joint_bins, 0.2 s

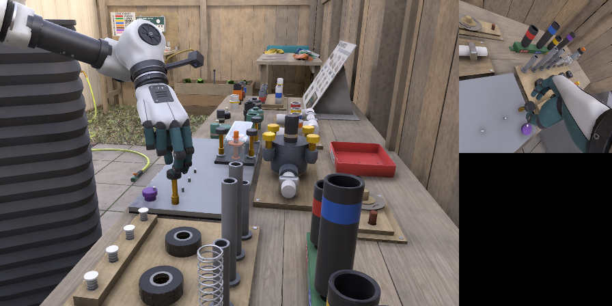R joints -28 56 102 13 -75 106, 271 -581 96, -1 0 -100, 12 -99 0, 36, tips 15 21 124, 24 72 125, 6 73 125, -10 41 66, -22 39 60. Torso joints 450. Base. Camera 127 -1180 326, 36 87 -33, 92 -38 0

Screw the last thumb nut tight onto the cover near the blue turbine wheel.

134 118 122 121 129 121 97 128 128 128 128 128 128 128 128 128 128 128 128 128 128 128 128 128 128 128
